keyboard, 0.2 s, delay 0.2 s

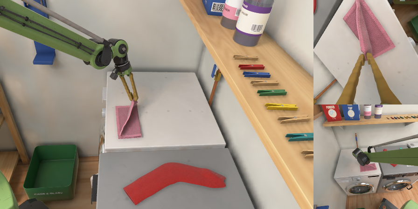R -39 751 937, 33 94 -10, -90 34 27, 3. Camera 1690, 6 64 77, 100 -10 0

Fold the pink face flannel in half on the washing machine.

> a14 f8 w3 q6 l4 x3
